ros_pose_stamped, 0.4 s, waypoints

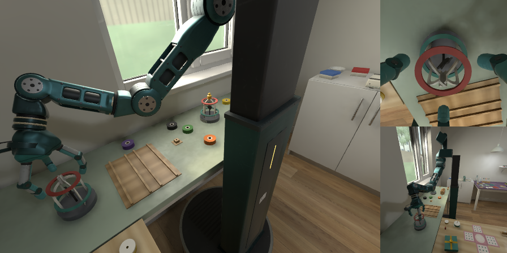R 181 533 132, 0 0 -100, 65 -76 -1, 99, tips 0 -58 152, 50 29 152, -50 29 152. Base. Camera -331 447 481, 67 -52 -53, -65 -75 -8
pose: {position: {x: 0.1814, y: 0.5328, z: 0.1322}, orientation: {x: -0.938, y: -0.347, z: 0.001, w: 0.003}}
gripper: {position: 0.0991}
thumb: {thumb_x: 0.0000, thumb_y: -0.0579, thumb_z: 0.1522}
index: {index_x: 0.0501, index_y: 0.0289, index_z: 0.1525}
middle: {middle_x: -0.0501, middle_y: 0.0289, middle_z: 0.1524}
base: {forward: 0.0000, left: 0.0000, turn_left: 0.000}

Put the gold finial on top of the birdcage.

pose: {position: {x: 0.1809, y: 0.5332, z: 0.1452}, orientation: {x: -0.938, y: -0.347, z: 0.001, w: 0.002}}
gripper: {position: 0.0997}
thumb: {thumb_x: 0.0000, thumb_y: -0.0585, thumb_z: 0.1522}
index: {index_x: 0.0507, index_y: 0.0292, index_z: 0.1523}
middle: {middle_x: -0.0500, middle_y: 0.0292, middle_z: 0.1524}
